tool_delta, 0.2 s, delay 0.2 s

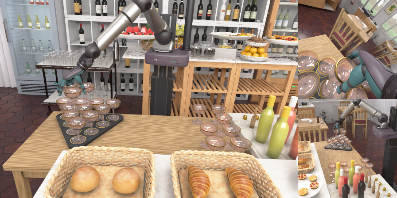R -378 423 1051, -1 100 -1, -95 -2 -32, 96, tips 15 -13 122, 24 106 124, 7 106 126, -10 40 62, -22 40 56. Base. Camera 639, 1 39 92, 100 -4 0

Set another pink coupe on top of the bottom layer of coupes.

R502483468500500499500t499501500i499500500m500500500r500500503l500500503 B500500500
